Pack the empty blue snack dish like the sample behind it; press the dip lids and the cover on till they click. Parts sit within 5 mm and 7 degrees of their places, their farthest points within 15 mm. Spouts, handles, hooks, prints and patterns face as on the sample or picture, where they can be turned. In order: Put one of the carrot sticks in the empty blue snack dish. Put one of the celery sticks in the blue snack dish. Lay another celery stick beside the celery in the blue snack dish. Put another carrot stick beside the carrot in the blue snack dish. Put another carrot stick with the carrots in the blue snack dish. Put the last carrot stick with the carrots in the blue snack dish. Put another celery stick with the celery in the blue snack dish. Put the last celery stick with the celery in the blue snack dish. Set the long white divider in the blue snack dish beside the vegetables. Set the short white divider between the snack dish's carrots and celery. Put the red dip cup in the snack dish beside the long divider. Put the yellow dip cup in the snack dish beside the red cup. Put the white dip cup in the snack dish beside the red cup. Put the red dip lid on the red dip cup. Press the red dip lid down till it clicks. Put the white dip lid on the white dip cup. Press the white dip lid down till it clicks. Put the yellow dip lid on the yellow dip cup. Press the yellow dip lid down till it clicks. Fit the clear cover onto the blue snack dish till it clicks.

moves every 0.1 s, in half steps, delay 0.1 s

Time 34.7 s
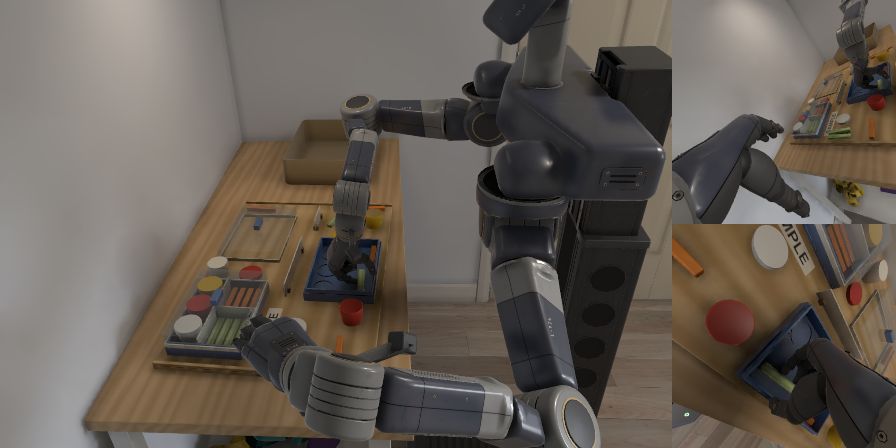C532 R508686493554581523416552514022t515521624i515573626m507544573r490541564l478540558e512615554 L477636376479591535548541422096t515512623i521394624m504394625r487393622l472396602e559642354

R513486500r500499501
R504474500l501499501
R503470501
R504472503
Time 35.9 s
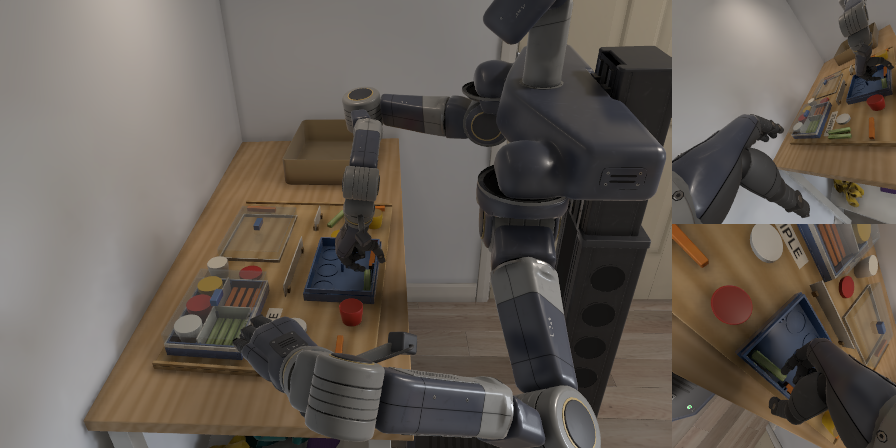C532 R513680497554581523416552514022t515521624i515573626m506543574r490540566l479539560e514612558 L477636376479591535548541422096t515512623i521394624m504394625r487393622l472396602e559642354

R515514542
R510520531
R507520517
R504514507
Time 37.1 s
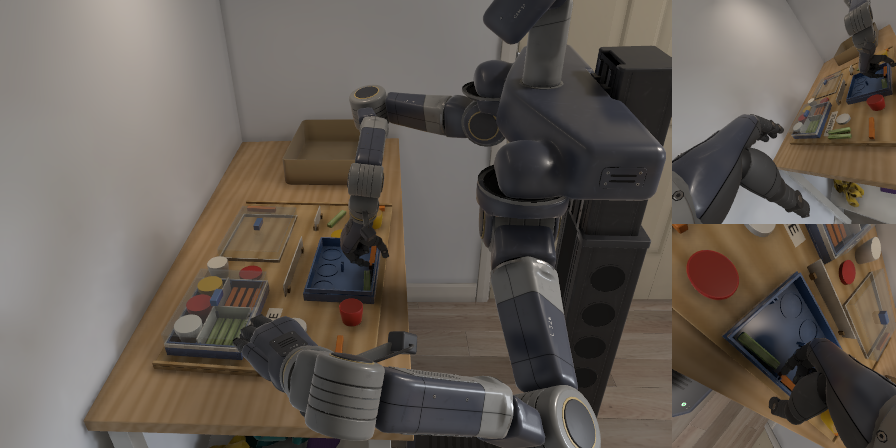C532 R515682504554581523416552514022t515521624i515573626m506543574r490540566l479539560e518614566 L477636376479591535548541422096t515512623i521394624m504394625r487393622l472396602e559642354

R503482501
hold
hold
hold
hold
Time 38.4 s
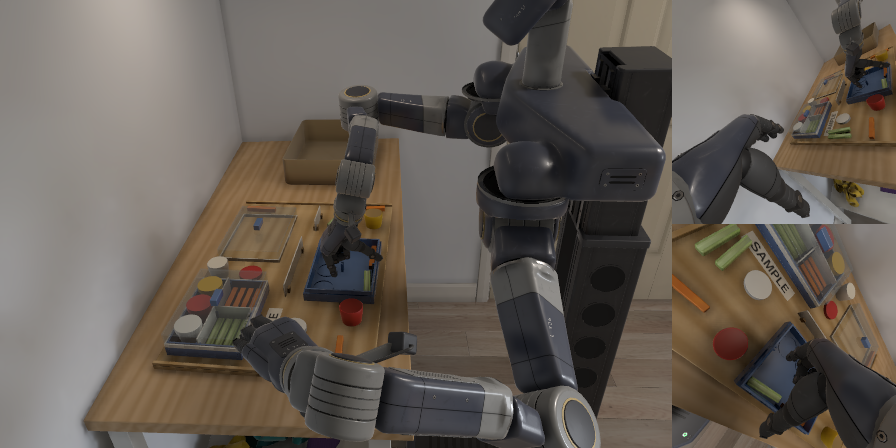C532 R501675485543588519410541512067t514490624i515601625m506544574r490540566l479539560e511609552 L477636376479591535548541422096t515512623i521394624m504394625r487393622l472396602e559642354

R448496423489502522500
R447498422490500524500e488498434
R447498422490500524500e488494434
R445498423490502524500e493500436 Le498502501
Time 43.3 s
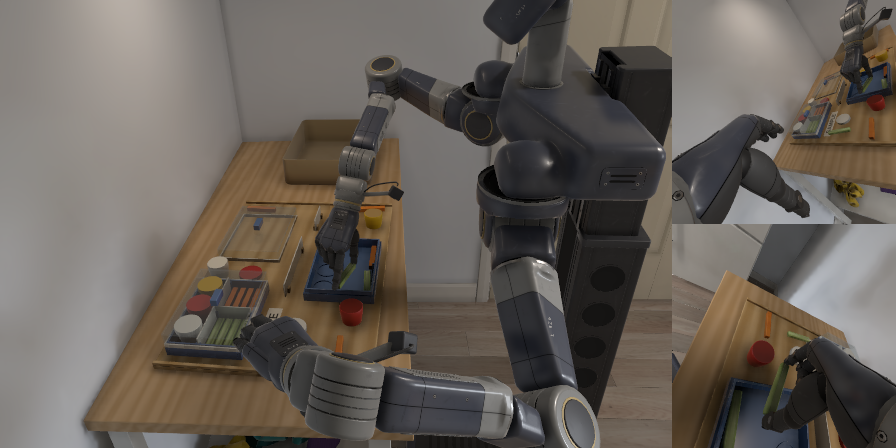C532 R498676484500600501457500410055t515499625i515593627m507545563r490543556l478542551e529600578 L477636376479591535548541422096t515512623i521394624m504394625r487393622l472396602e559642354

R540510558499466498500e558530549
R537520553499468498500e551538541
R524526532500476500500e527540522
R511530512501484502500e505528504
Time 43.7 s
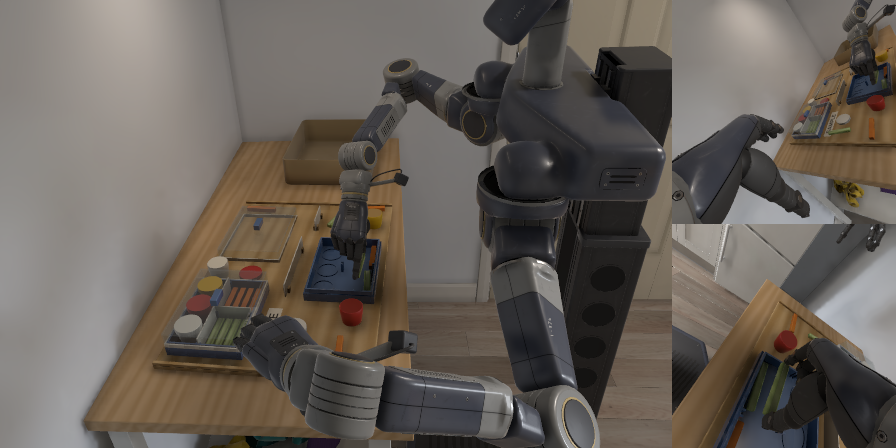C532 R506679496500600499480499402055t515499625i515593627m507545563r490543556l478542551e541605588 L477635376479591535548541422096t515512623i521394624m504394625r487393622l472396602e558642354

R504520503e495514496
hold
hold
hold
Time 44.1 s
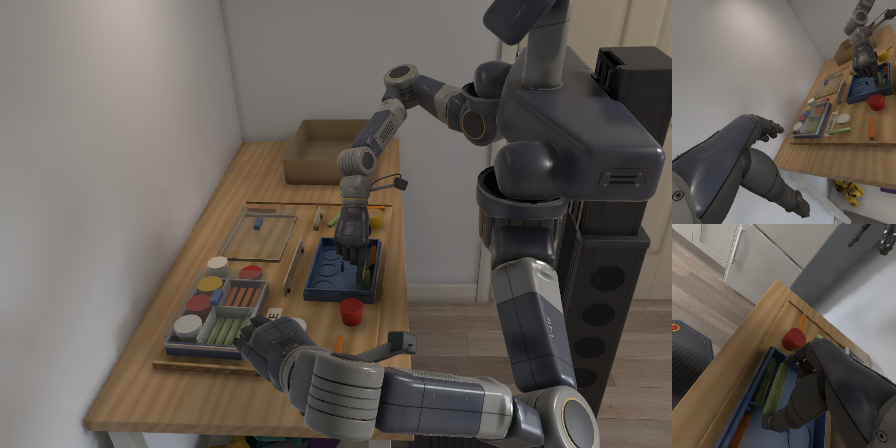C532 R507682496500600500485500401055t515499625i515593627m507545563r490543556l478542551e542609589 L477636376479591535548541422096t515512623i521394624m504394625r487393622l472396602e559642354

R497516504498502488500
R495532503496502480500
R496534502497502486500
R500526500
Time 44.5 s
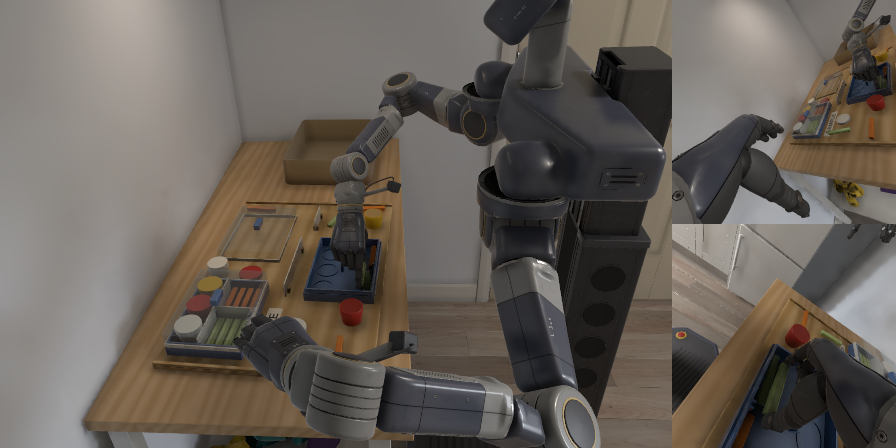C532 R506687497509600498484500401055t515499625i515593627m507545563r490543556l478542551e541614588 L477636376479591535548541422096t515512623i521394624m504394625r487393622l472396602e559642354

R505516502
Ri501495500
Rt500507500i502497500
hold
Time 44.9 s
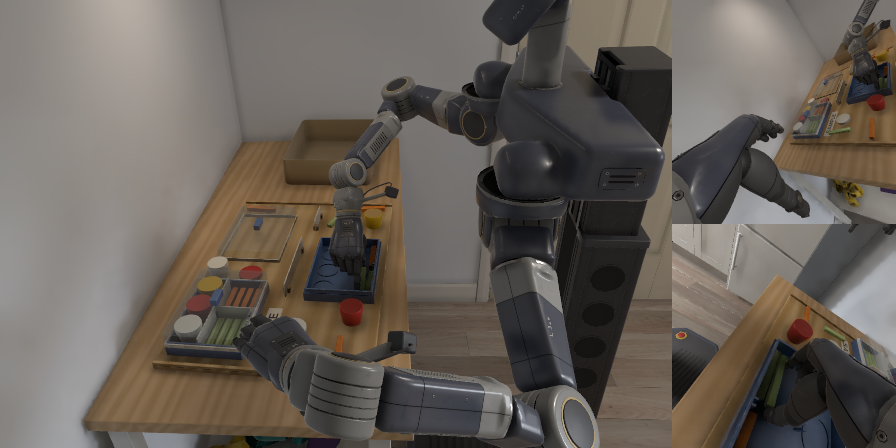C532 R506689497510600498483500401043t516507626i513586628m507545563r490543556l478542551e541616588 L477636376479591535548541422096t515512623i521394624m504394625r487393622l472396602e559642354

hold
R506498499t500502500i502503499m500500502r500499502l500499501
Rt499493500i501510498m500499506r500498506l501498503
Rt499487499i501515497m500497509r500499506l501498507
Rt499487499i501516497m500498506r500498508l501499504
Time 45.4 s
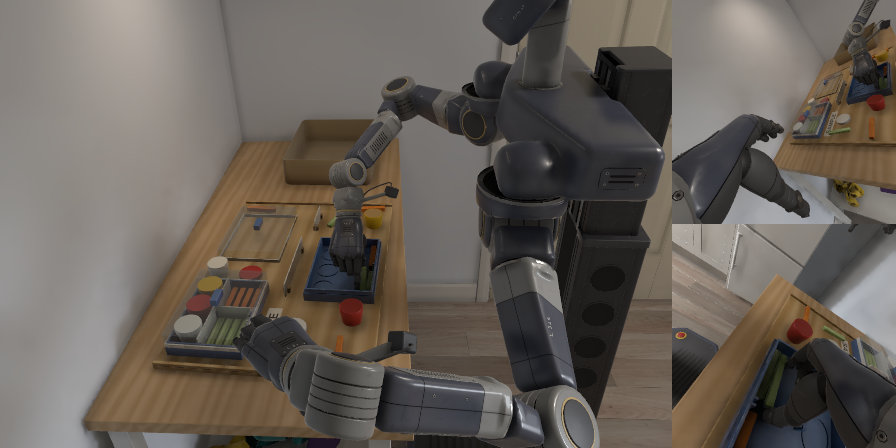C532 R506689497510600498483500401047t515504626i514587628m507544566r490541559l478540553e541616588 L477636376479591535548541422096t515512623i521394624m504394625r487393622l472396602e559642354

Ri502515497m500500506r500499505
Ri502512496l500500502
Ri503508498r500500502
Ri503507498r500500501
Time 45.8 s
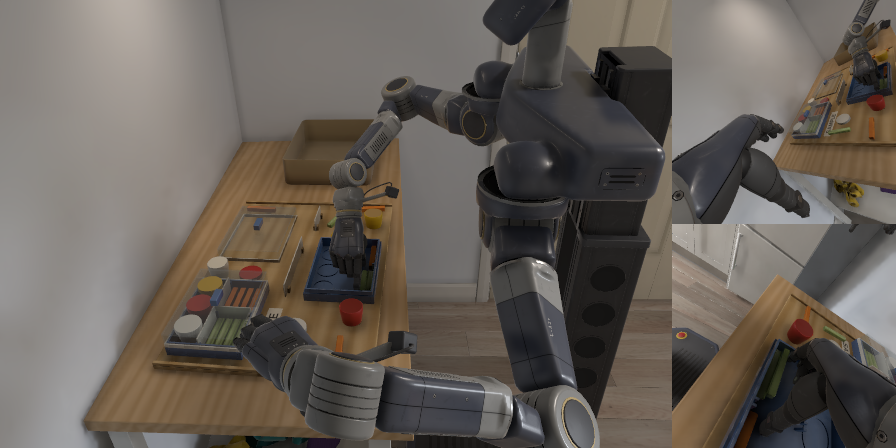C532 R506689497510600498483500401065t515492624i514601625m507543574r490540565l479540557e541616588 L477636376479591535548541422096t515512623i521394624m504394625r487393622l472396602e559642354

Rl500500502
R504498500497500499500i503504498
R504496503491500500500i503503499
R505490504481500503500i503502499
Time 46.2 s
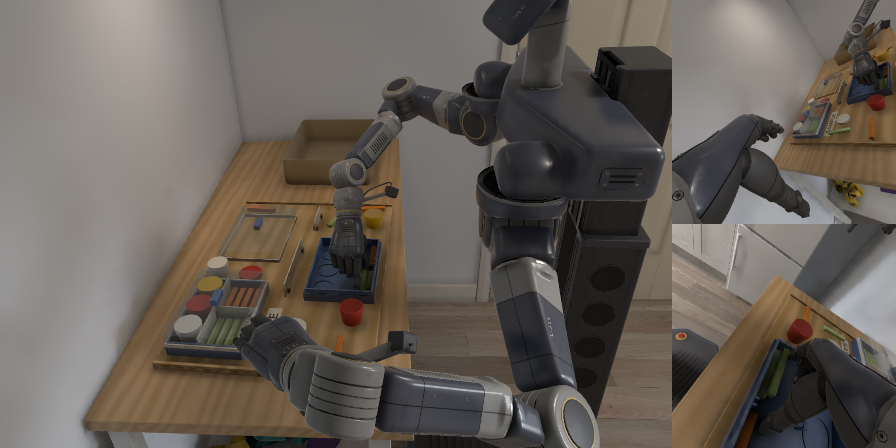C532 R506689497510599497482498402066t515492624i515603624m507543574r490540566l478539560e541617588 L477636376479591535548541422096t515512623i521394624m504394625r487393622l472396602e559642354

R506486506471500504500i502502499e559552521
R506484506466498504500i502502499
R502486508467498506500i501502498
R499492498480500504500i499501500
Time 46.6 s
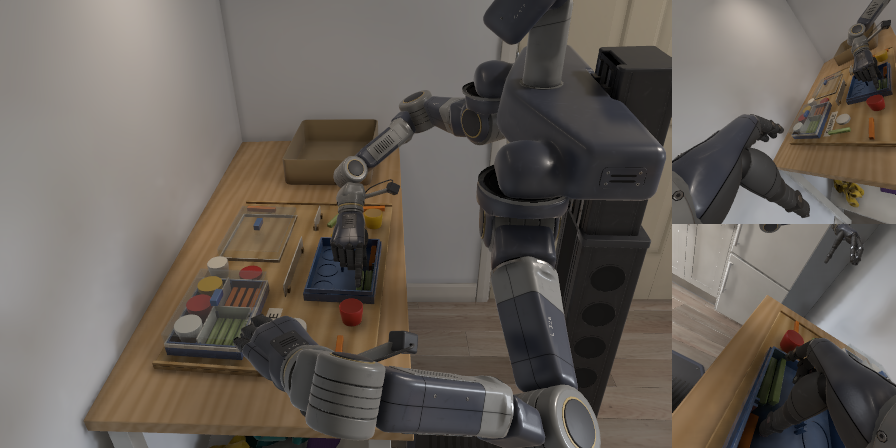C532 R506686497507597475483476404065t515492624i517601625m507543574r490540566l478539560e553627592 L478636376479591535548541422096t515512623i521394624m504394625r487393622l472396602e559642354

R499496489i498500500
R499500485
R498498488
R501486493
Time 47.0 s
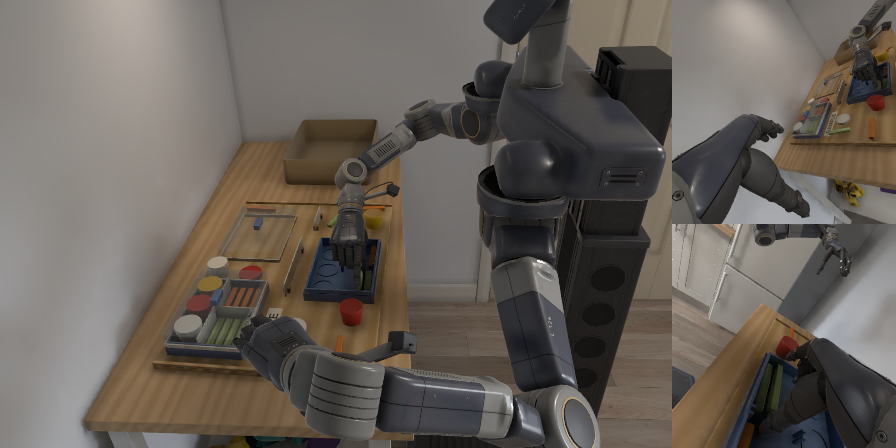C532 R506686494506595469484471406065t515492624i515601625m507543574r490540566l478539560e556633591 L477636376479591535548541422096t515512623i521394624m504394625r487393622l472396602e559642354

R502474499
R503470501e494478506
R503470501
hold
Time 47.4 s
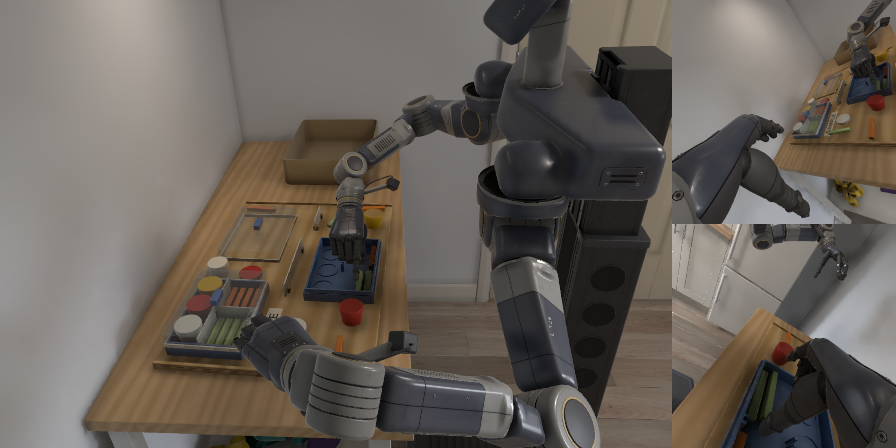C532 R505680494506595469483471406065t515492624i515601625m507543574r490540566l478539560e555630592 L477636376479591535548541422096t515512623i521394624m504394625r487393622l472396602e559642354

R503494501
hold
hold
R492504484
R482510466
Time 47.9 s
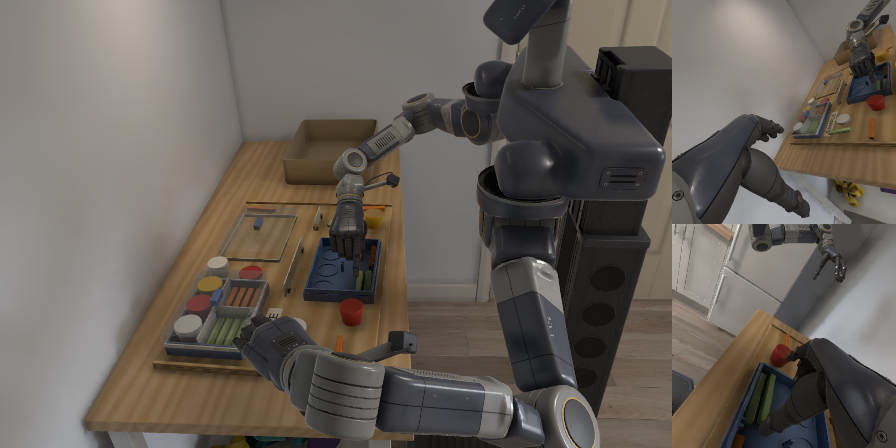C532 R506679494506595469483471406065t515492624i515601625m507543574r490540566l478539560e555629592 L477636376479591535548541422096t515512623i521394624m504394625r487393622l472396602e559642354

R477516458
R477518456e454508473
R484518470e468508478
R494518489e491510491
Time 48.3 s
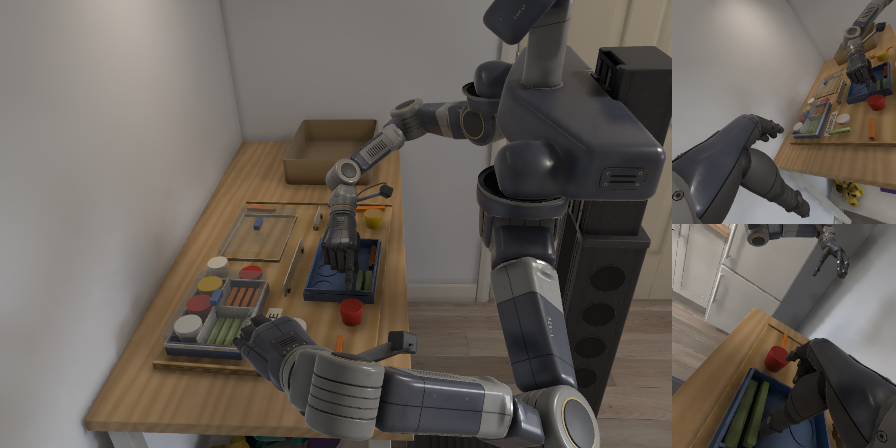C532 R500682485506595469483471406065t515492624i515601625m507543574r490540566l478539560e545631587 L477636376479591535548541422096t515512623i521394624m504394625r487393622l472396602e559642354

R503510501
R506502506
R507500505
R507500505
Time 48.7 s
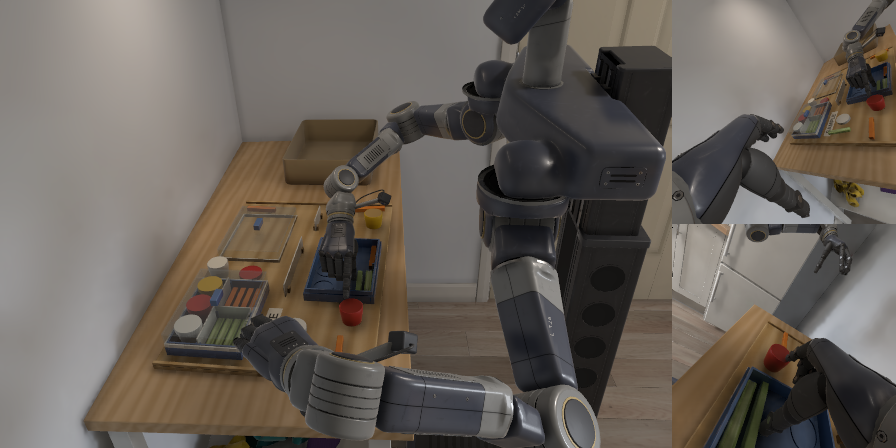C532 R500685484506595469483471406065t515492624i515601625m507543574r490540566l478539560e544632586 L477636376479591535548541422096t515512623i521394624m504394625r487393622l472396602e559642354

R506500503
hold
R504492503
R504484503
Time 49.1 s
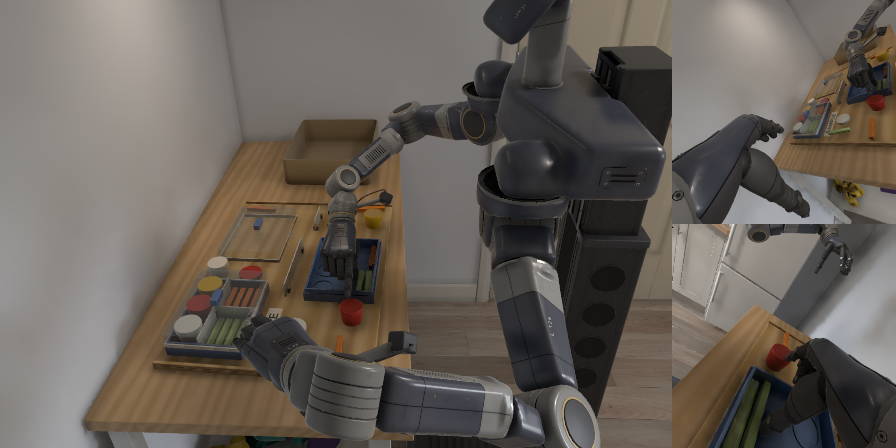C532 R501685484506595469483471406065t515492624i515601625m507543574r490540566l478539560e545632586 L477636376479591535548541422096t515512623i521394624m504394625r487393622l472396602e559642354

R503478501
R503476501
R501474502
R501476502e495482503
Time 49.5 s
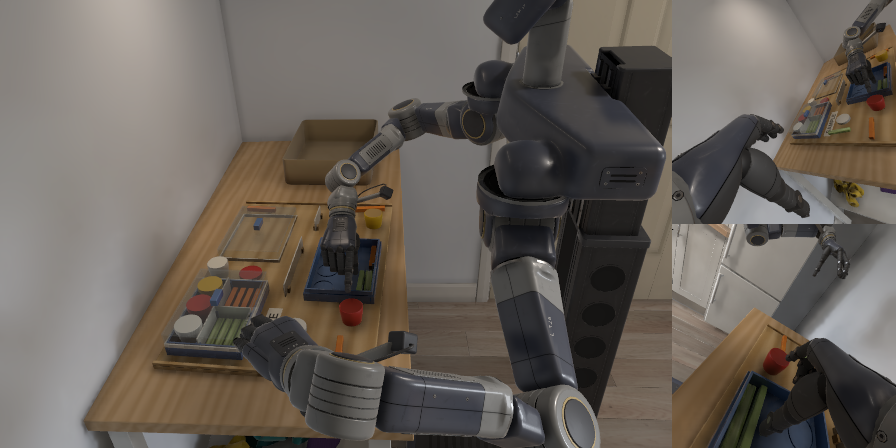C532 R501681485506595469483471406065t515492624i515601625m507543574r490540566l478539560e545630587 L477636376479591535548541422096t515512623i521394624m504394625r487393622l472396602e559642354

R503484501
hold
hold
hold
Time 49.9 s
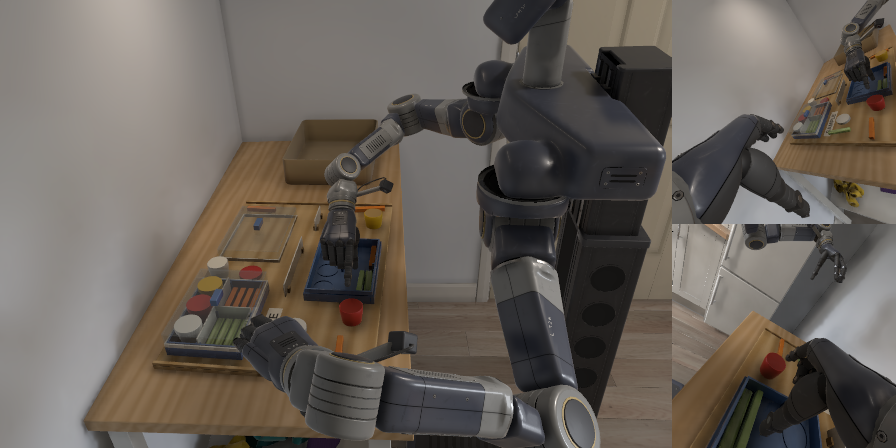C532 R501677485506595470483471406065t515492624i515601625m507543574r490540566l478539560e544628587 L477636376479591535548541422096t515512623i521394624m504394625r487393622l472396602e559642354

R508506489
R515512474
R521518464
R521522464
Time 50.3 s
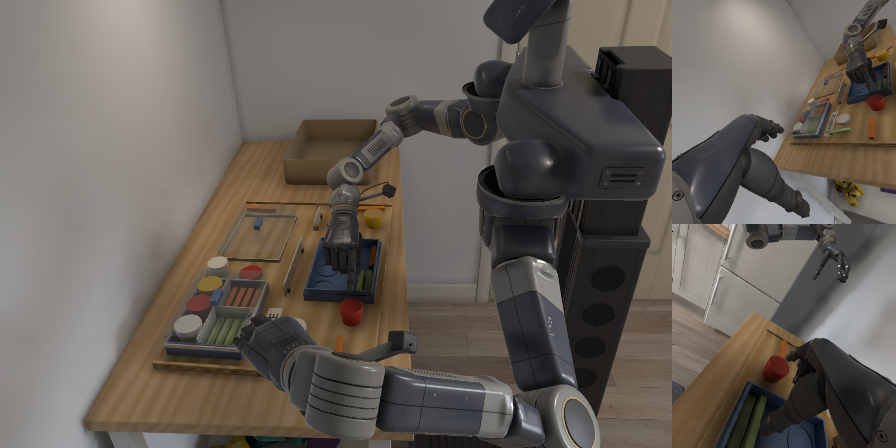C532 R503679481506595469483471406065t515492624i515601625m507543574r490540566l478539560e543628586 L477636376479591535548541422096t515512623i521394624m504394625r487393622l472396602e559642354

R516522478
R506518494e495504496
R501510502t500501500
R501508506
